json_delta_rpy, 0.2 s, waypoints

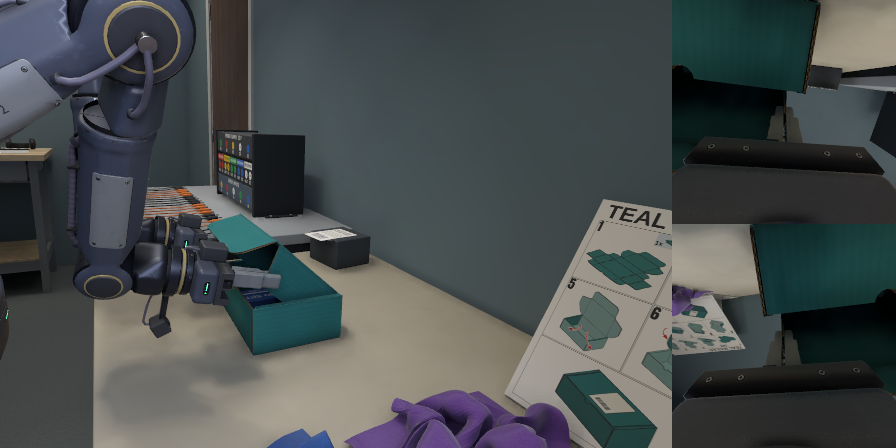R 534 -102 115, 98 -4 -22, 4 100 4, 2. L 538 103 114, 98 2 -22, -3 100 -4, 2. Base. Camera 321 -686 350, 47 85 -23, 88 -47 4

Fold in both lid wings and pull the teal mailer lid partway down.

{"right": {"position": {"x": -2.3, "y": 0.7, "z": -5.0}, "rotation": {"roll": 0.0, "pitch": -2.4, "yaw": 0.1}, "grip": 0.00}, "left": {"position": {"x": -2.7, "y": 1.2, "z": -5.5}, "rotation": {"roll": 0.1, "pitch": -2.5, "yaw": 0.0}, "grip": 0.00}, "base": {"forward": 0.3, "left": 0.0, "turn_left": 0.0}}
